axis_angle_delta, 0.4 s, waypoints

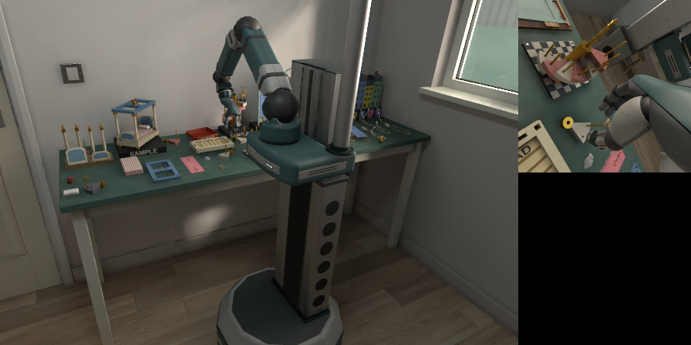R 35 -456 928, 23 -4 -97, -25 96 -10, 39, tips 15 20 124, 21 74 125, 5 74 125. Base. Camera 669 955 1479, -44 -78 -45, -88 48 3

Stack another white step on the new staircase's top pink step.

position: -0.3 0.2 -10.9; rotation: -0.16 -0.76 -0.63 0.1; gripper: 3.9; thumb: 0.0 0.0 0.0; index: 0.0 0.0 0.0; middle: 0.0 0.0 0.0
base: 0.0 0.0 0.0
